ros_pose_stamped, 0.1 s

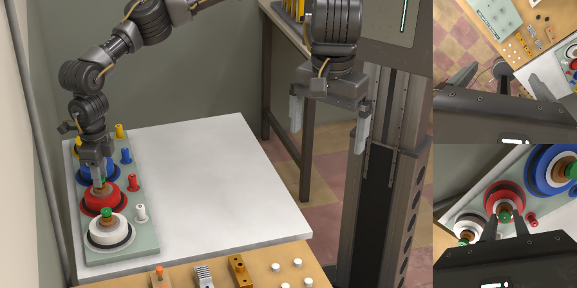R 580 -491 101, 0 0 -100, -88 -47 0, 33. L 603 142 468, 0 0 -100, 0 -100 0, 110. Base. Camera 1431 542 1041, -66 -51 -54, -60 80 -3
right_pose: {position: {x: 0.5797, y: -0.4913, z: 0.1008}, orientation: {x: 0.858, y: -0.514, z: -0.002, w: 0.001}}
right_gripper: {position: 0.0330}
left_pose: {position: {x: 0.6030, y: 0.1419, z: 0.4676}, orientation: {x: 1.000, y: 0.000, z: 0.000, w: 0.000}}
left_gripper: {position: 0.1100}
base: {forward: 0.0000, left: 0.0000, turn_left: 0.000}

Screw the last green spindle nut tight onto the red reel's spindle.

right_pose: {position: {x: 0.5796, y: -0.4917, z: 0.1010}, orientation: {x: 0.954, y: -0.299, z: -0.002, w: 0.000}}
left_pose: {position: {x: 0.6030, y: 0.1421, z: 0.4676}, orientation: {x: 1.000, y: 0.000, z: 0.000, w: 0.000}}
base: {forward: -0.0001, left: 0.0000, turn_left: 0.000}
